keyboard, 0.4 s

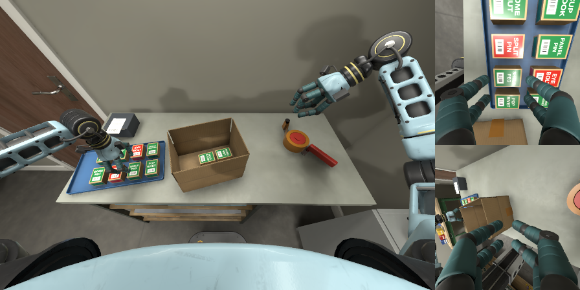R 273 334 384, -62 79 1, 79 62 -1, 14, tips 19 -15 131, 19 15 131, -19 15 131, -19 -15 131. L -368 513 274, 0 100 0, -17 0 99, 57, tips 19 37 131, 19 -37 131, -19 -37 131, -19 37 131. Base. Head 0 55. Camera 617, 0 82 57, 100 0 0

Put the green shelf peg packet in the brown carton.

L> d1 f7 z21 thumb 0 12 0 index 0 -12 0 middle 0 -12 0 ring 0 12 0
